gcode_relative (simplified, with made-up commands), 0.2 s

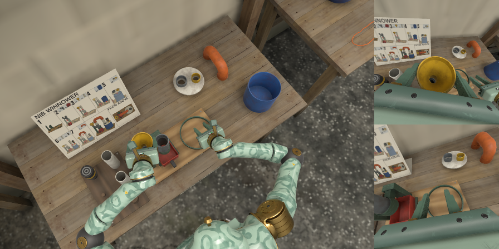R 555 -278 179, 77 -2 -64, -5 -100 -2, 37. L 588 -19 362, 70 -33 -64, -42 -91 1, 83. Base. Camera 222 32 1495, 27 -19 -94, -57 -82 0

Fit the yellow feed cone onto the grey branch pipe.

T1 G91 G1 X-0.4 Y-0.3 Z0.3
T2 G91 G1 X-0.7 Y-3.0 Z-8.1 A0.0 B0.0 C0.0 S68.2
